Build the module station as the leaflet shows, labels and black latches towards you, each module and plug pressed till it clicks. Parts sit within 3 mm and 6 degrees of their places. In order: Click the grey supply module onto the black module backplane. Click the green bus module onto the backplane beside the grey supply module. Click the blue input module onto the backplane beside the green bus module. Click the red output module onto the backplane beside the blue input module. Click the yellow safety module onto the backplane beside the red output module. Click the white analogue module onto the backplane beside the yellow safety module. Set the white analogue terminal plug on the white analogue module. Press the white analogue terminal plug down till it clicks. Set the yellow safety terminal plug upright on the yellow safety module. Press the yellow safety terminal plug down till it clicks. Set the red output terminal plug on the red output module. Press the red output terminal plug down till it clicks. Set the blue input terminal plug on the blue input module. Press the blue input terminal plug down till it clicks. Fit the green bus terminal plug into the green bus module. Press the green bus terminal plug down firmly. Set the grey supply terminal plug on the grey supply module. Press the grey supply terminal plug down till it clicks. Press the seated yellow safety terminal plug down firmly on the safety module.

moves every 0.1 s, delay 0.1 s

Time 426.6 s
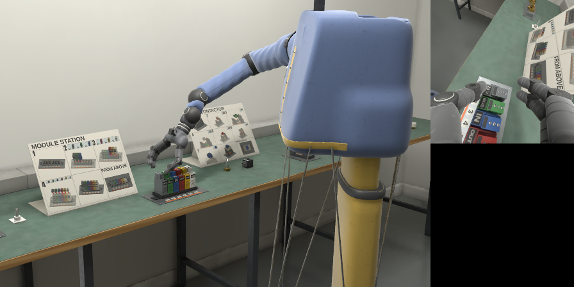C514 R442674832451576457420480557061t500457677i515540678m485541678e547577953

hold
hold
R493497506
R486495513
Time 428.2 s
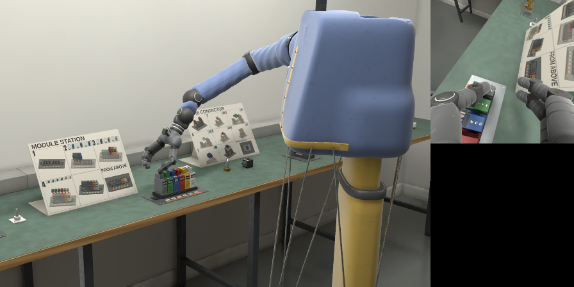C514 R436677837452575454420485558053t500465674i515540678m485541678e546577953

Rt500487505
Rt500485505
R500517501t500484505
R499512502t500483505
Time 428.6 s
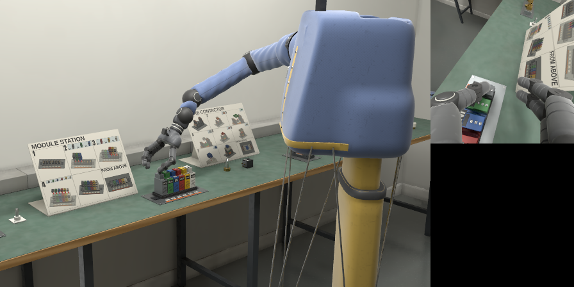C514 R436676838453575454420485558055t500463675i515540678m485541678e546577953

R498506502t500483504
R498500501t500484504
R501494498t500486502
R513485490
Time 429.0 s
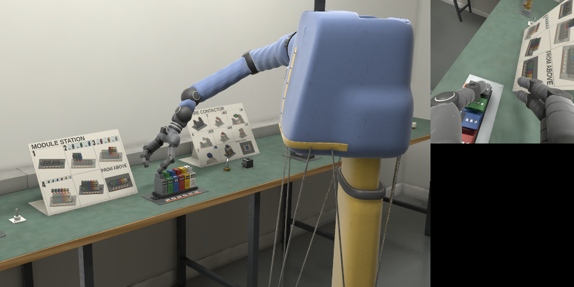C514 R434675839452576456420483558066t500452679i515540678m485541678e546576953

R523478483
R518482487t500505499
Rt500510498
Rt500511498
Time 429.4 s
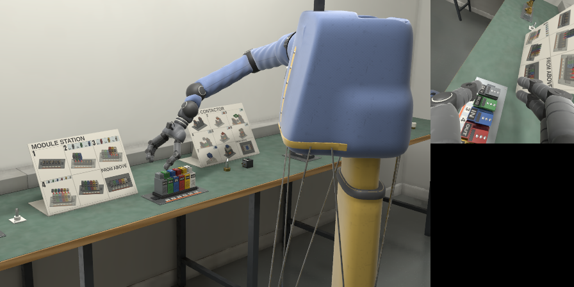C514 R440669835451576457420481557065t500453678i515540678m485541678e548574954

hold
hold
hold
R514499507496503500500t500492500i500509500m500509500e519490508
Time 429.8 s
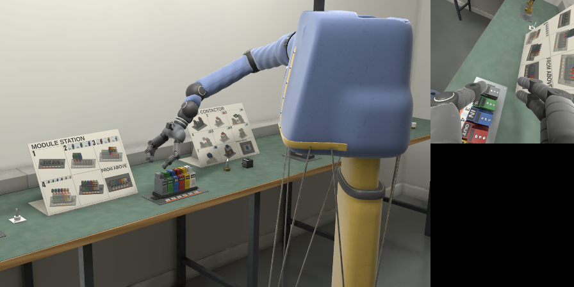C514 R440669835451576457420481557061t500458677i515540678m485541678e548574954

R527501516492506501500t500490500i500511500m500511500
R535501521489507502500t500491500i500510500
R537503522488507501500
R535507523488507501500
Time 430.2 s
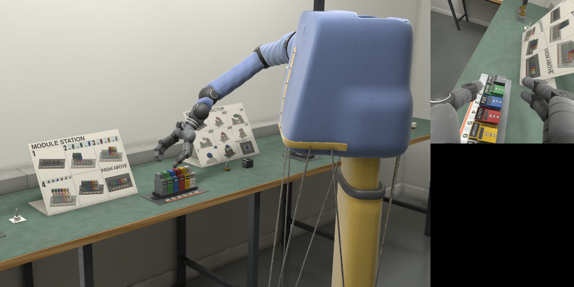C514 R455670845445568451428490568081t500448677i515551678m485551678e566567960

R533512521489507501500
R529513518490506500500
R523511514492504500500
R514506508495502501500
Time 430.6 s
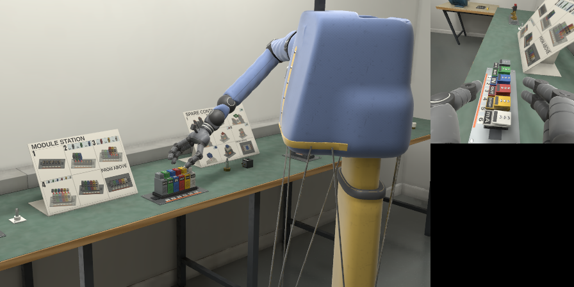C514 R466675851441561448433499574081t500448677i515551678m485551678e579562962

hold
R501500499
hold
hold
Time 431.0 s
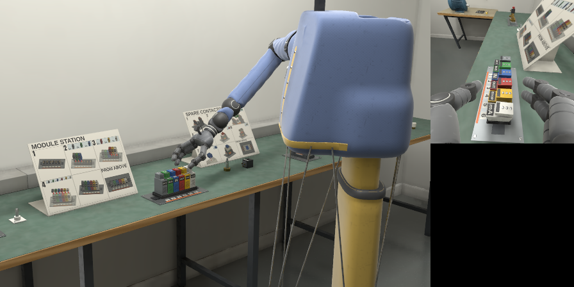C514 R467676852440560447433500575081t500448677i515551678m485551678e581562962

hold
R501506499
R502514498500500499500
R502520498
R501523498
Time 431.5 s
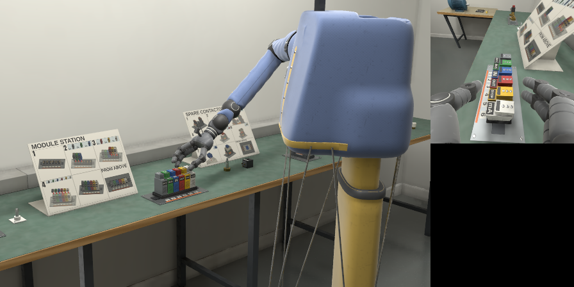C514 R467680852441560447433500575081t500448677i515551678m485551678e578565962

R501522499
R501519499t500504500i500496500m500496500
R501514499t500505500i500495500m500495500
R501509499i500495500m500495500
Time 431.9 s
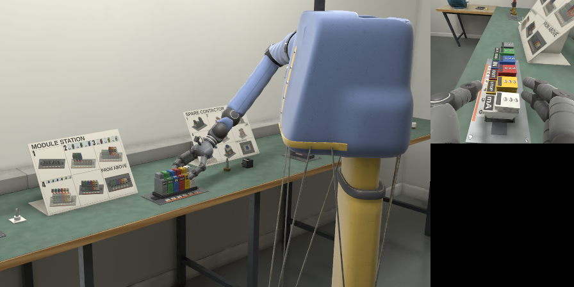C514 R467690852441560447433501574078t500449677i515550678m485550678e576570960

R501504498t500505500i500495500m500495500
R501501499t500505500i500495500m500495500
Rt500505500i500495500m500495500
Rt500505500i500495500m500495500
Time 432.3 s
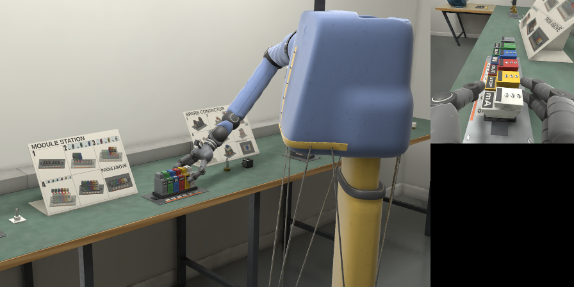C514 R467692852441560447433501575065t500456677i515543678m485543678e575571960

Rt500505500i500495500m500495500
Rt500505500i500495500m500495500
Rt500501500i500495500m500495500
Ri500495500m500495500
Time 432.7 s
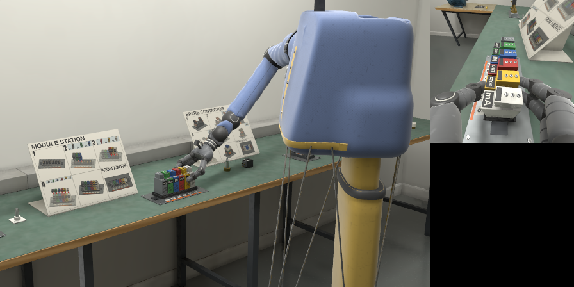C514 R467692852441560447433501575057t500459677i515538678m485539678e575571960

Rt500501500i500499500m500499500
Rt500519495i500488497m500488497
R501498498t500536488i500476493m500475493
Rt500547479i500465488m500465488
R501497499
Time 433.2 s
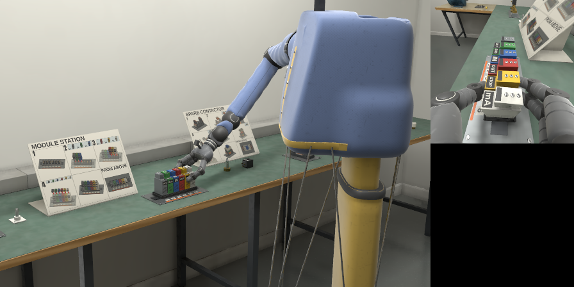C514 R467692852441561447433500575052t500462676i515536678m485536678e575571960

R501496500t500545480i500464488m500464488
Rm500464487
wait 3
R501495499t500540484i500468490m500468490
Rt500535487i500472492m500472492
Rt500530491i500476494m500476494
Rt500524493i500481495m500481495
